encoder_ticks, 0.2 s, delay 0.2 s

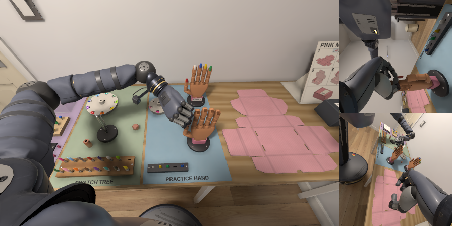R joints 116 78 -99 87 131 -95 -69, 440 -409 277, 0 0 -100, 8 100 0, 14, tips 17 26 106, 17 67 108, 7 44 74, -10 40 66, -21 39 59. L joints 69 51 -75 107 141 -64 -132, 418 51 169, 21 -77 -61, 91 39 -18, 0, tips 17 -37 106, 19 -51 108, 6 -43 71, -10 -40 64, -22 -39 57. Torso joints 646. Base. Head 19 50. Camera 123 25 551, 61 21 -77, 32 -95 0
3373,2935,917,3038,3535,967,1264,14,17,26,106,17,67,108,7,44,74,-10,40,66,-21,39,59,2835,2631,1199,3266,3652,1318,548,0,17,-37,106,19,-51,108,6,-43,71,-10,-40,64,-22,-39,57,646,0,0,2048,2263,2617

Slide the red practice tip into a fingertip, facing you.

3373,2935,917,3038,3535,967,1264,14,17,27,106,17,67,108,7,44,74,-10,40,66,-21,39,59,2824,2609,1198,3235,3647,1275,512,0,17,-38,105,19,-50,107,6,-43,71,-10,-40,64,-21,-39,57,646,0,0,2048,2262,2617
